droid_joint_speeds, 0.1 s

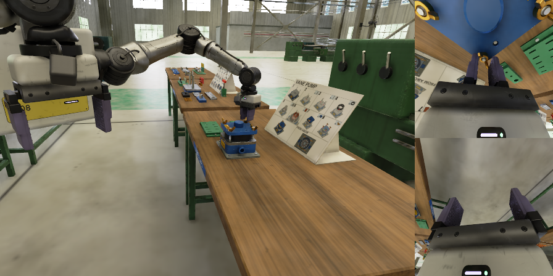R joints 105 26 -88 94 -76 98 -110, 518 -75 1130, 0 0 -100, 0 -100 0, 94. L joints 35 110 -63 96 105 -64 -102, 271 696 948, 0 1 -100, -100 -2 0, 23. Torso joints 305. Camera 911 -176 1256, -66 66 -36, 70 72 2

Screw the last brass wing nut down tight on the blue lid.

[0.00, -0.01, 0.00, -0.01, 0.00, -0.01, 0.00, 0.00, -0.16, -0.01, 0.06, -0.12, -0.14, 0.03, 0.96, 0.85, 0.000]
